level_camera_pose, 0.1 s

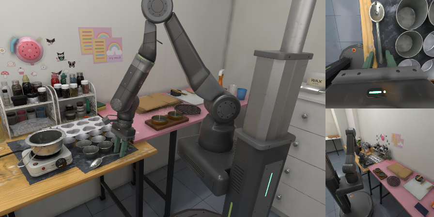R -163 508 778, -16 97 -16, -70 0 71, 34. Base. Camera 1292, 2 36 93, 100 -5 0
R459627444484597484430500571034 B500500500

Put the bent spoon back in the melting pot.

R459628444
